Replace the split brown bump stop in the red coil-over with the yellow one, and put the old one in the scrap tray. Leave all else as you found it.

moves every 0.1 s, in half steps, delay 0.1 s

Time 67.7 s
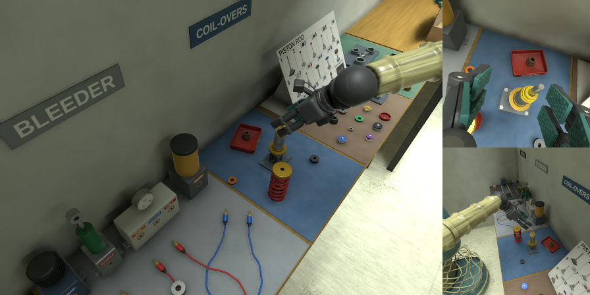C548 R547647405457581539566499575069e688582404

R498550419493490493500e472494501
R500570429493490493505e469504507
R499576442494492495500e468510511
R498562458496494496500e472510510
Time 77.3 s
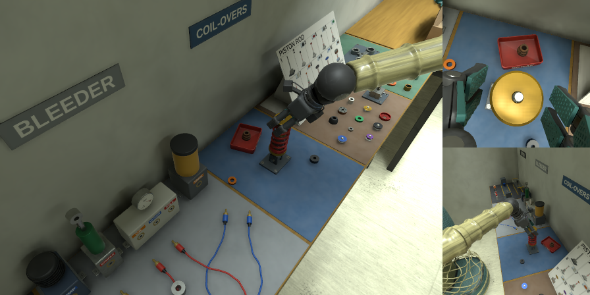C548 R548654421467588534571499571078e685586408

R527430500490494485500e512482487
R548454498490492485500e531496493
R571488500488492483500e547514500
R582518503488492483503e555528505
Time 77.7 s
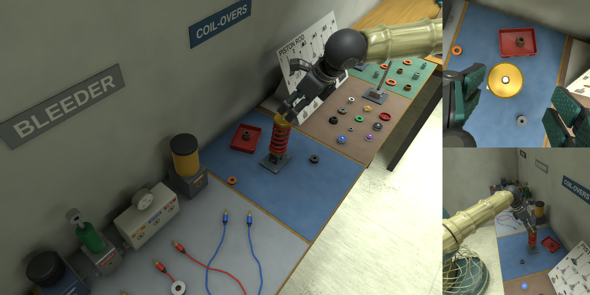C548 R558644421475594525566497575081e692585406

R576552500488492483500e548536510
R565576498487492482500e532538513
R550592500487492482500e516538515
R541598500487492482504e506538517
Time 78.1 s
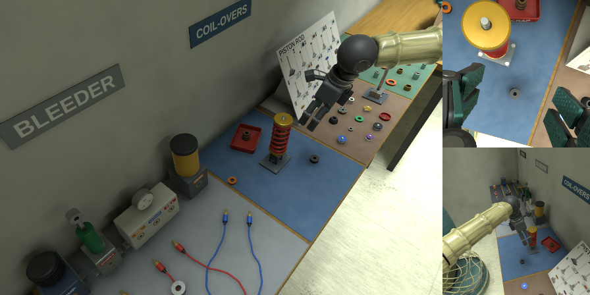C548 R572659421486598515561497580084e700593409

R532600497487492485500e496536519
R527600498487492485500e494534519
R523590499488492486500e489530517
R518578498490494490500e491526513
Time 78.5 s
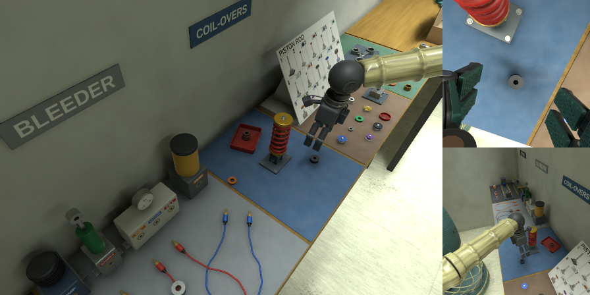C548 R578680421496600504555499583088e698601412

R513556498493496493500e490520510
R510536498494496495500
R504518498
hold
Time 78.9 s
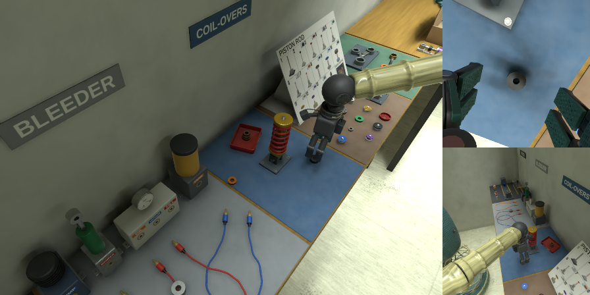C548 R581689421500600500553500585088e697604414

hold
hold
R499512499501500499482
R499526499501500499460
R500542500500500500463
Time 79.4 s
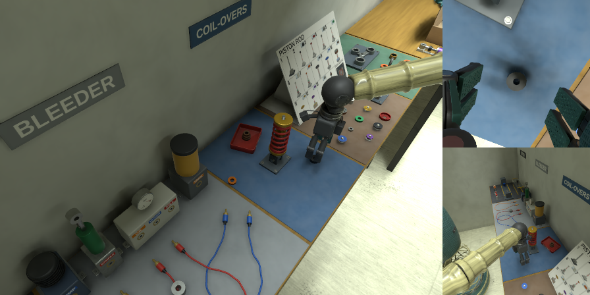C548 R581691421500600500553500585073e696604414

R500548500
R501542499
R499530499
R499514499
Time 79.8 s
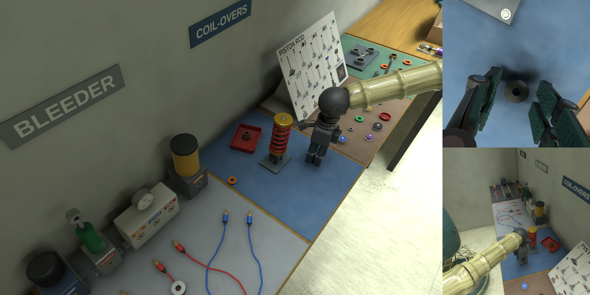C548 R581701421500600500553500585046e694607416

Re503510503
R501500499
R501500499500500500460
R499498499500500500460
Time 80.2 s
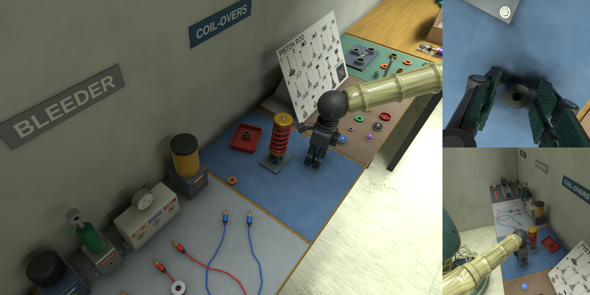C548 R581702421500600500553500585045e695608416

R499498499500500500460
hold
hold
hold
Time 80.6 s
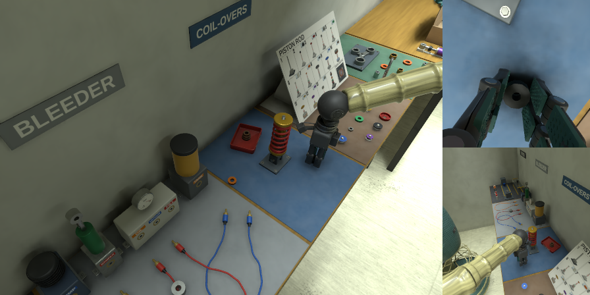C548 R581702421500600500553500585028e695608416

R499484499
R499468499
R499448499
R500432500500498500500
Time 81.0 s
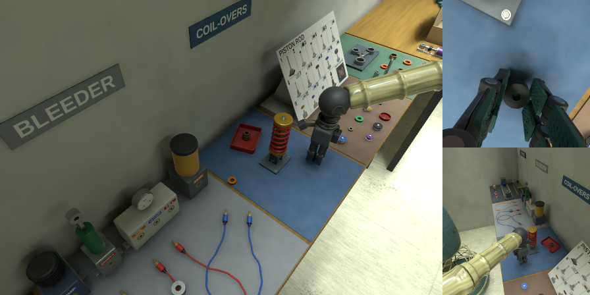C548 R581696421500600500553500585028e696606415

R500414500500494500500e514478488
R499402499500492500500e512474487
R496400499501494499500e505470486
R493400499501494499500
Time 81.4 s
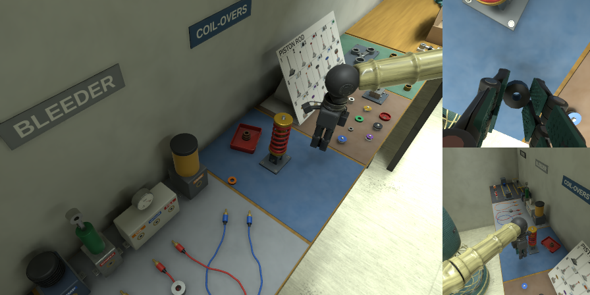C548 R580675421500600500549500587028e699600412

R482404499499492499500
R469406498499490499500
R450418500501492499500
R432428500500492500500e435464494
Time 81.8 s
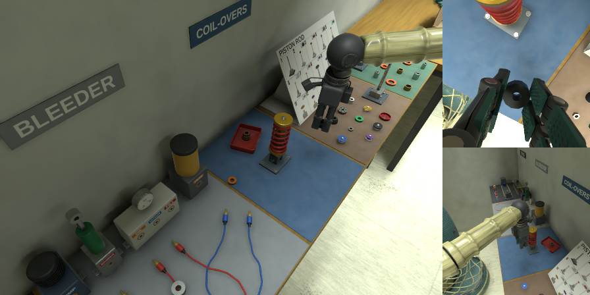C548 R576657421500600500544500590028e696593410

R418444500500492500500e421470497
R412460500500492500500e416472496
R416472499501492501500e419478496
R425480499501494501500
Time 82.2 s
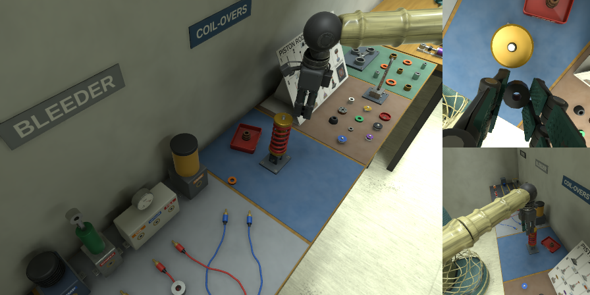C548 R556645421501600500538500593028e675585408

R445490501
R463498501501498501500
R482500499
hold
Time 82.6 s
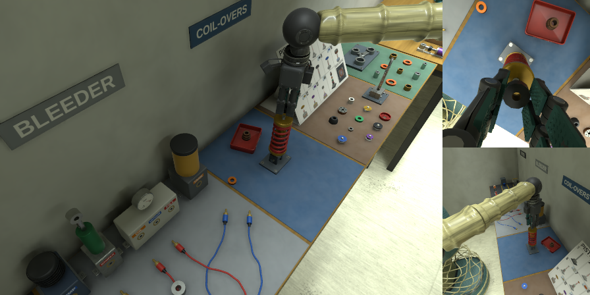C548 R547644421500600500536500593028e666583407

hold
hold
R500508500
R501516499
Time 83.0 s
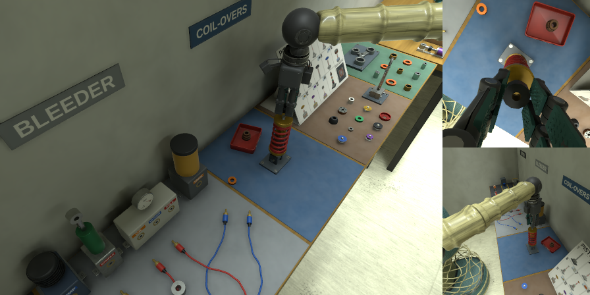C548 R547645421500600500536500593028e666583407

R501520499
R501520499
R499520499
R499516499500504500500
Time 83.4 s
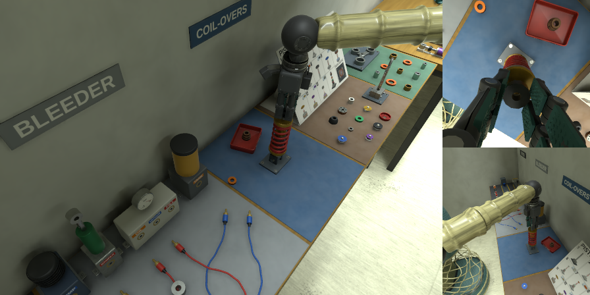C548 R547649421500600500536500593028e666585408

R500508500500526500500
R500504500500552500500e498490493
R500504500500578500500
R500504500500598500500e494472483
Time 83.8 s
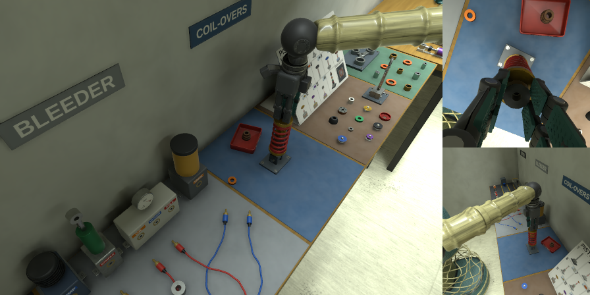C548 R547650421500600500566500575028e665582406

R500504500500606500500
R500504500500606500500
R500504500500606500500e491466475
R500504500500606500500
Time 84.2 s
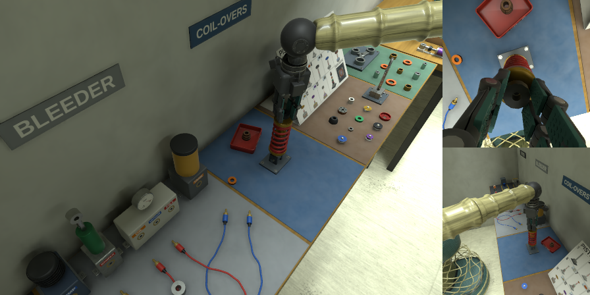C548 R547650421500600500600500505028e663574401

R501504499500606500500
R501504499500608500500e488462469
R501504499500606500500
R501504499500606500500
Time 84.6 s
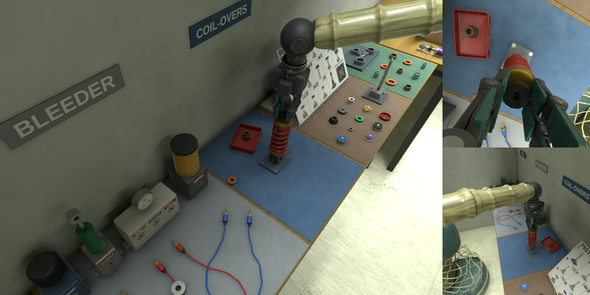C548 R547650421500600499573500432028e660566394

R501504499501606499500e479458458
R501504499501606499500
R501504499500606500500
R503504497501606499500e468456449
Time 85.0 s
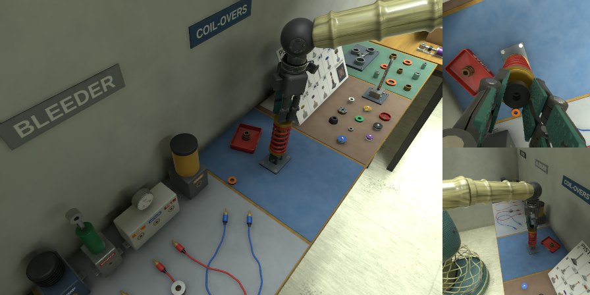C548 R547650421499600499512500401028e657559387

R503504497501606499500
R503504497501606499500
R503504497500606497500e454462441
R503504497499606499500
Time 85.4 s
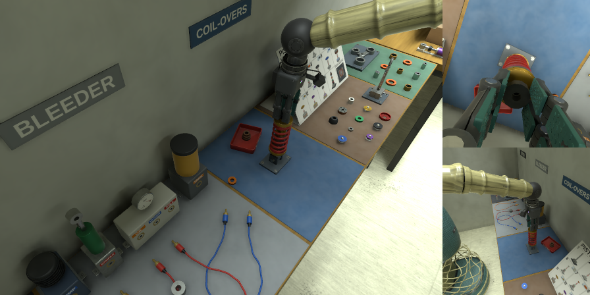C548 R547650421499600500430499429028e647548373

R503504497499606499500
R501504496500606497500e445472436
R501504496500606497500
R501504496500606500500
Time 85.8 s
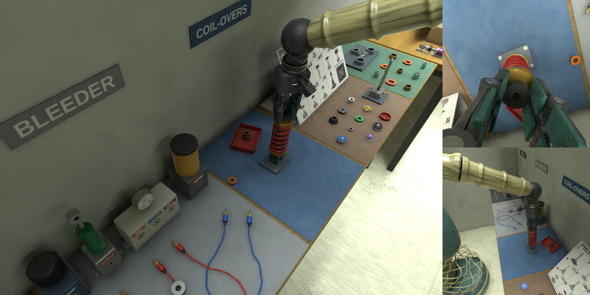C548 R547650421499600500400499501028e636542359

R501504496501606499500
R501504496500606497500e434492433
R501504496499606499500
R501504496500606500500
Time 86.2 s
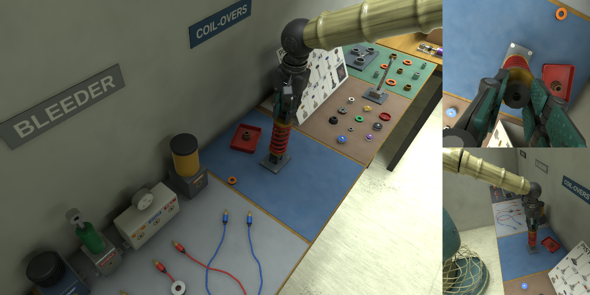C548 R547650421499600500431499572028e623539345

R501504496500608497500
R500504497500606497500e427512440
R500504497501606499500
R500504497501602499500
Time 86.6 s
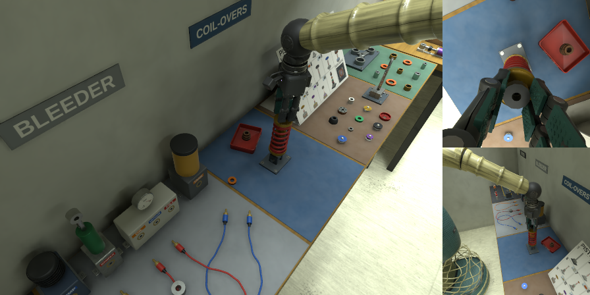C548 R547650421499600500504500600028e608541331

R500504497500588497500
R500504497499568499500e467514477
R501504499500538500500
R501504499
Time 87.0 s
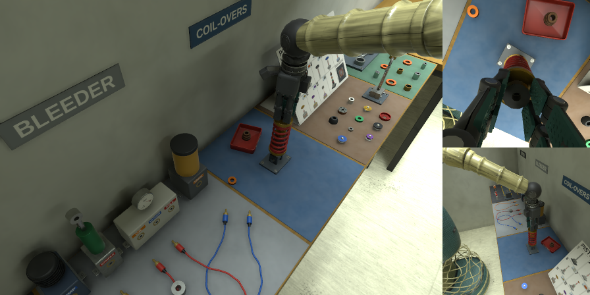C548 R547650421499600500551500586028e600544325

hold
hold
R500504497499500499511
hold
